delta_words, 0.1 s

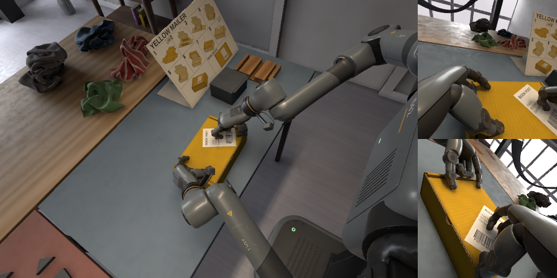R 3 722 483, -7 100 0, -100 -7 2, 27, tips 18 17 108, 27 76 109, 6 44 75, -13 40 67. L -107 713 368, 34 67 66, 91 -5 -41, 44, tips 19 -5 124, 27 -88 125, 6 -43 73, -13 -41 65. Base. Camera 794, -8 83 55, 100 10 0

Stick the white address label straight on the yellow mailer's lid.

R left 1 down 4 tipaway 0 open 1t499499500i500501500m500500500r500500500 L down 5 tipaway 0 open 2t497502500i500500501m500500499r500500499 B500500500
